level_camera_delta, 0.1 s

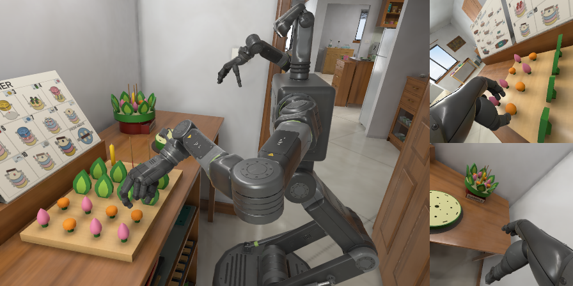R 88 263 1366, -1 100 0, -87 0 49, 96, tips 15 -12 123, 21 106 124, 4 106 125, -13 107 122, -28 104 102. L -184 447 604, -19 97 -14, 77 24 59, 38, tips 15 -20 124, 23 -74 125, 6 -73 125, -10 -40 66, -22 -39 60. Base. Camera 536, 2 40 92, 100 -5 0

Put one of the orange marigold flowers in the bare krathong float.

R500500500 L500505499500500500501t500501500i500500500m500500500r500500500l501500500 B500500500
